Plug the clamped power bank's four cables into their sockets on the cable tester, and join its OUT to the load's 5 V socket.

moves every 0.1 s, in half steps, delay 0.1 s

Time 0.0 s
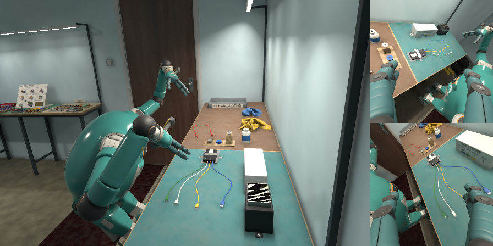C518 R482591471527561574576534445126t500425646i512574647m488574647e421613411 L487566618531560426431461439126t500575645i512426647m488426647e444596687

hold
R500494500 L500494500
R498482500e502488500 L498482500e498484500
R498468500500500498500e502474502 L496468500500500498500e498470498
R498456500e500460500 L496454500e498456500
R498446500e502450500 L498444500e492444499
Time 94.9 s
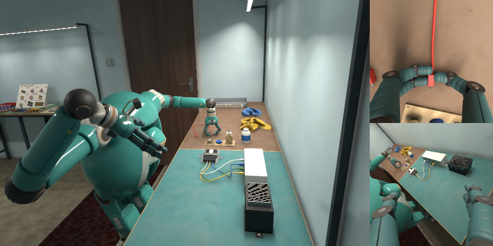C518 R471562421555561557547535418126t500425646i512574647m488574647e388581392 L538655647500600500600500504003t500512628i512495629m488488629e465591661

L500488500
L500480500t500483488i500513492m500517491
L500474500
L500470500
L500476500
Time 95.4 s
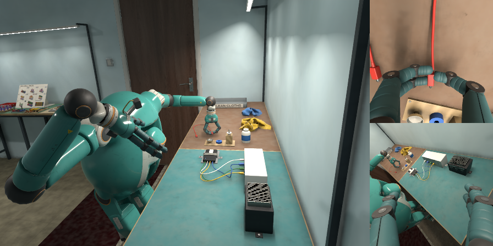C518 R471562421555561557547535418126t500425646i512574647m488574647e388581392 L538651647501600500600500504003t500512629i512495629m488488630e465589661

L500488500
hold
hold
L495476495505502497500
L487452489508506492500
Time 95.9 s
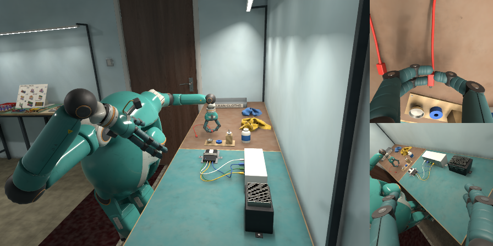C518 R471562421555561557546535418126t500425646i512574647m488574647e388581392 L538648647501600500600499504003t500512629i512495629m488488630e464587662

L485448487510506489500
L485456489508506490500
L492474494
hold
hold
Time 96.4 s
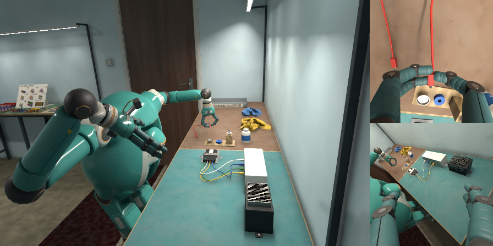C518 R471562421555561557547535418126t500425646i512574647m488574647e388581392 L535637644509599507600491499003t500512629i512495629m488488630e460585663

hold
hold
B500498500
B499494500
B498490500
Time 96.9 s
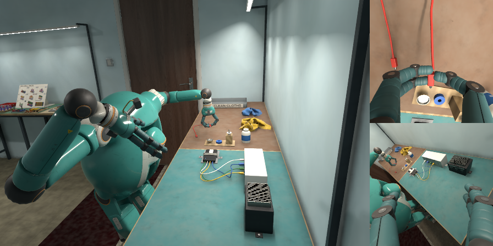C518 R471561421555561557546534418126t500425646i512574647m488574647e388581392 L535637644508599506600492499003t500512629i512495629m488488630e460585663

B497486500
B496482500
B495479500
B495475500
B495472500
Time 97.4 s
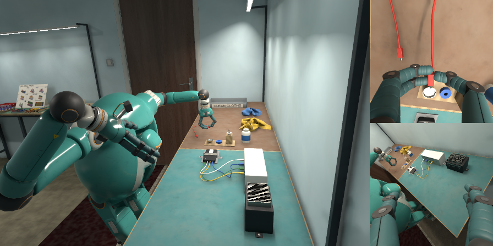C518 R465562413555561557546534418126t500425646i512574647m488574647e383581385 L530637636508599506600492499003t500512629i512495629m488488630e455585656

B494470500
B493467499
B493465499
B493464500
B493463500
